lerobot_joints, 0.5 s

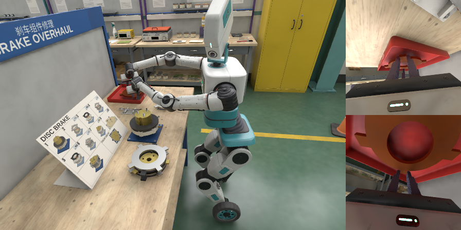R joints 99 17 -123 35 -99 75 -94, 712 -415 42, 26 -56 -78, 90 43 0, 24. L joints 74 -17 -55 38 65 -56 -22, 630 -240 42, 31 -66 -69, 91 42 0, 24. Torso joints 286. Base. Camera 243 1080 707, 7 -84 -54, -100 -5 -6
{"right_j1.pos": 98.9, "right_j2.pos": 17.1, "right_j3.pos": -123.3, "right_j4.pos": 34.8, "right_j5.pos": -98.6, "right_j6.pos": 74.8, "right_j7.pos": -94.0, "right_grip.pos": 19, "left_j1.pos": 74.1, "left_j2.pos": -17.1, "left_j3.pos": -54.8, "left_j4.pos": 38.1, "left_j5.pos": 64.7, "left_j6.pos": -56.3, "left_j7.pos": -22.0, "left_grip.pos": 19, "t1.pos": 285.5, "forward.pos": 0.0, "left.pos": 0.0, "turn_left.pos": 0.0}

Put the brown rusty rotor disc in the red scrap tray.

{"right_j1.pos": 96.6, "right_j2.pos": 16.7, "right_j3.pos": -123.5, "right_j4.pos": 33.9, "right_j5.pos": -99.1, "right_j6.pos": 73.3, "right_j7.pos": -92.8, "right_grip.pos": 0, "left_j1.pos": 71.9, "left_j2.pos": -17.1, "left_j3.pos": -55.1, "left_j4.pos": 37.7, "left_j5.pos": 64.1, "left_j6.pos": -54.3, "left_j7.pos": -23.1, "left_grip.pos": 0, "t1.pos": 285.8, "forward.pos": 0.0, "left.pos": 0.1, "turn_left.pos": 0.0}
